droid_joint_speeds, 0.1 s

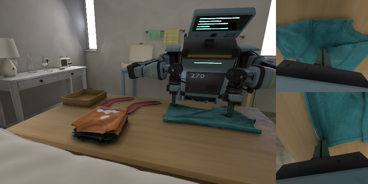R joints 105 47 -75 125 80 -98 -14, 422 -191 28, -1 -1 -100, 100 -2 -1, 3. L joints 110 30 -82 106 79 -94 -9, 484 102 16, 0 0 -100, 99 10 0, 3. Torso joints 299. Base. Camera 1346 -122 354, -92 -29 -27, -31 95 0

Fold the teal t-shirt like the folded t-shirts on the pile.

[0.00, 0.00, 0.00, 0.01, 0.00, 0.00, 0.00, 0.96, 0.08, 0.00, 0.07, 0.01, 0.09, -0.08, 0.00, 0.96, 0.000, 0.000, 0.000, 0.00]
